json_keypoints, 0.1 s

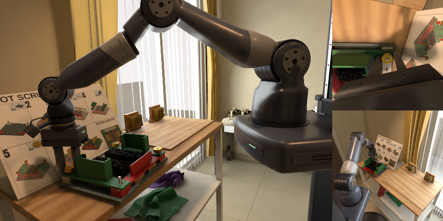R 678 30 52, 1 0 -100, 98 -19 1, 36. Base. Camera 417 587 314, -4 -98 -20, -100 5 -6
{"arm": {"points": [677.5, 30.1, 172.1, 650.7, 34.8, 52.0, 705.7, 24.3, 52.3]}, "base": [0.0, 0.0, 0.000]}

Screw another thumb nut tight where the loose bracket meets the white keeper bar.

{"arm": {"points": [675.8, 28.2, 186.2, 648.7, 33.0, 66.1, 704.1, 22.5, 66.4]}, "base": [0.0, 0.1, 0.000]}
